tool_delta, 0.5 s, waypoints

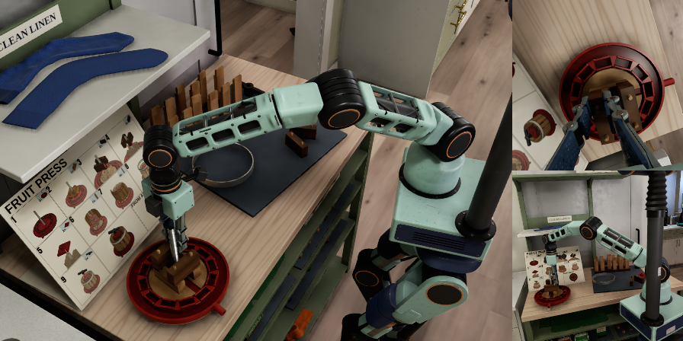R -184 991 830, 1 100 0, 76 0 -64, 21. Base. Camera 1108, 0 68 73, 100 0 0

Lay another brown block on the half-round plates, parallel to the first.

R499499507500499499479 B500500500
